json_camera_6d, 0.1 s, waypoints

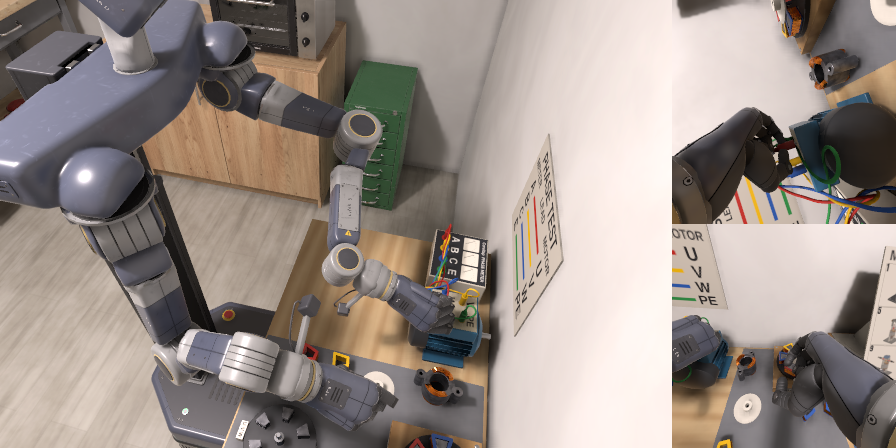R 59 269 747, 37 28 89, 83 33 -45, 9, tips 17 30 106, 18 64 108, 6 44 74, -10 41 66, -21 39 60. L 222 168 895, 82 2 58, -42 -67 61, 0, tips 16 -37 105, 18 -57 107, 7 -44 66, -10 -40 58, -21 -40 53. Base. Camera 1743, 1 -67 -74
{"right": {"position": [0.059, 0.269, 0.747], "rotation": [0.418, -0.902, 0.109, 0.831, 0.331, -0.447], "gripper": 0.009, "thumb": [0.017, 0.030, 0.106], "index": [0.018, 0.064, 0.108], "middle": [0.006, 0.044, 0.074], "ring": [-0.010, 0.041, 0.066], "little": [-0.021, 0.039, 0.060]}, "left": {"position": [0.222, 0.168, 0.895], "rotation": [-0.401, 0.741, 0.539, -0.416, -0.672, 0.613], "gripper": 0.000, "thumb": [0.016, -0.037, 0.105], "index": [0.018, -0.057, 0.107], "middle": [0.007, -0.044, 0.066], "ring": [-0.010, -0.040, 0.058], "little": [-0.021, -0.040, 0.053]}, "base": [0.000, 0.000, 0.000]}

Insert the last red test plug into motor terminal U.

{"right": {"position": [0.060, 0.270, 0.747], "rotation": [0.423, -0.900, 0.107, 0.833, 0.339, -0.438], "gripper": 0.010, "thumb": [0.017, 0.030, 0.105], "index": [0.018, 0.064, 0.108], "middle": [0.006, 0.044, 0.073], "ring": [-0.010, 0.041, 0.065], "little": [-0.021, 0.039, 0.059]}, "left": {"position": [0.219, 0.175, 0.906], "rotation": [-0.410, 0.735, 0.540, -0.416, -0.678, 0.606], "gripper": 0.000, "thumb": [0.021, -0.059, 0.090], "index": [0.024, -0.035, 0.090], "middle": [0.007, -0.044, 0.064], "ring": [-0.010, -0.041, 0.057], "little": [-0.021, -0.041, 0.052]}, "base": [0.000, 0.000, 0.000]}
